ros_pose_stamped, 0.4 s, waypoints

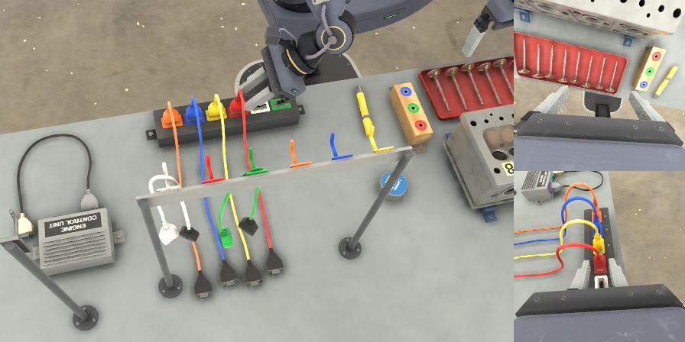R 371 -400 82, -9 -70 -71, -99 13 0, 33. L 459 86 172, 0 0 -100, 0 -100 0, 110. Camera 951 -646 953, -42 21 -88, 35 94 5
right_pose: {position: {x: 0.3712, y: -0.4003, z: 0.0825}, orientation: {x: 0.611, y: -0.694, z: 0.251, w: 0.287}}
right_gripper: {position: 0.0329}
left_pose: {position: {x: 0.4594, y: 0.0860, z: 0.1725}, orientation: {x: -1.000, y: 0.000, z: 0.001, w: 0.001}}
left_gripper: {position: 0.1100}

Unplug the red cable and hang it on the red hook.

right_pose: {position: {x: 0.3674, y: -0.4211, z: 0.0647}, orientation: {x: 0.610, y: -0.694, z: 0.253, w: 0.287}}
right_gripper: {position: 0.0330}
left_pose: {position: {x: 0.4591, y: 0.0858, z: 0.1725}, orientation: {x: -1.000, y: 0.000, z: 0.000, w: 0.000}}
